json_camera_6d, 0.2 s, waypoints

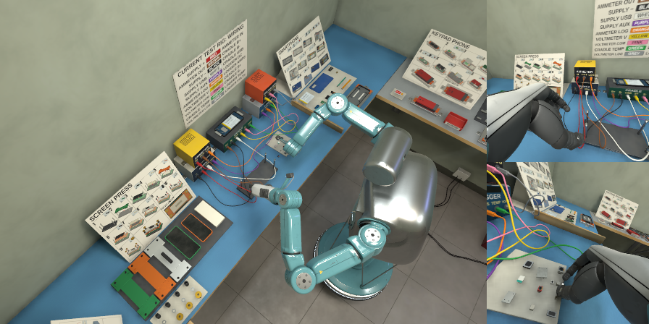R 261 -78 1760, -20 28 94, 78 -53 33, 5, tips 15 32 124, 16 61 126, 6 44 74. L 74 105 1406, 4 -5 100, 100 6 -4, 32, tips 15 -14 125, 15 -79 125, 6 -43 74. Base. Camera 1474, -1 -53 -85
{"right": {"position": [0.261, -0.078, 1.760], "rotation": [-0.589, -0.801, 0.107, 0.782, -0.532, 0.326], "gripper": 0.005, "thumb": [0.015, 0.032, 0.124], "index": [0.016, 0.061, 0.126], "middle": [0.006, 0.044, 0.074]}, "left": {"position": [0.074, 0.105, 1.406], "rotation": [0.061, -0.997, -0.051, 0.997, 0.064, -0.042], "gripper": 0.032, "thumb": [0.015, -0.014, 0.125], "index": [0.015, -0.079, 0.125], "middle": [0.006, -0.043, 0.074]}, "base": [0.000, 0.000, 0.000]}

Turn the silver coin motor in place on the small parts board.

{"right": {"position": [0.261, -0.076, 1.763], "rotation": [-0.589, -0.801, 0.106, 0.781, -0.532, 0.327], "gripper": 0.006, "thumb": [0.015, 0.032, 0.124], "index": [0.015, 0.062, 0.126], "middle": [0.006, 0.044, 0.074]}, "left": {"position": [0.074, 0.106, 1.406], "rotation": [0.061, -0.997, -0.052, 0.997, 0.064, -0.042], "gripper": 0.031, "thumb": [0.015, -0.015, 0.125], "index": [0.016, -0.079, 0.125], "middle": [0.006, -0.043, 0.074]}, "base": [0.000, 0.000, 0.000]}
